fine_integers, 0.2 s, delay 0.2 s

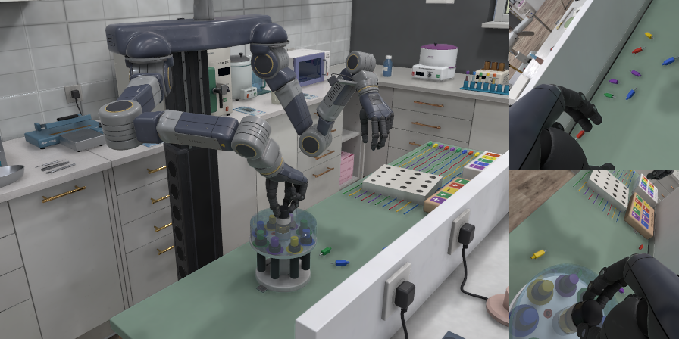R 538 -114 187, 0 -1 -100, -15 99 -1, 21, tips 15 28 124, 24 63 125, 5 64 124, -10 40 60, -21 39 54. L 462 280 247, 0 0 -100, -94 35 0, 46, tips 15 -16 125, 24 -77 126, 6 -77 126, -10 -40 66, -21 -39 60. Base. Camera 1277 -729 677, -75 54 -38, 59 80 -2
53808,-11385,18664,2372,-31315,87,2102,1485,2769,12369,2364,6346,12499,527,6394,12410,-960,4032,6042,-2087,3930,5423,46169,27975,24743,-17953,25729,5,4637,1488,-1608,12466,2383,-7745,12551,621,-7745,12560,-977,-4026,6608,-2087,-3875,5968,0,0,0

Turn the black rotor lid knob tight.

53813,-11413,18649,-8666,-30140,56,654,2006,6637,10479,2074,4318,11709,513,4637,11628,-958,4136,5707,-2112,4063,5132,46167,27987,24725,-17952,25723,22,4661,1514,-1625,12494,2379,-7692,12557,620,-7739,12564,-985,-4037,6522,-2061,-3865,5972,-8,-6,-1
